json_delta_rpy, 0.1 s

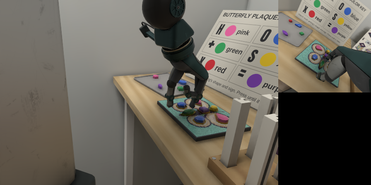R 310 -149 49, 3 20 -98, 64 -75 -13, 29, tips 15 19 124, 14 82 127, 7 44 74. Base. Camera -175 -225 262, 87 33 -37, 37 -93 3

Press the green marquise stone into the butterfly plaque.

{"arm": {"grip": 0.27, "index": {"index_x": 0.5, "index_y": -1.7, "index_z": -0.3}}}
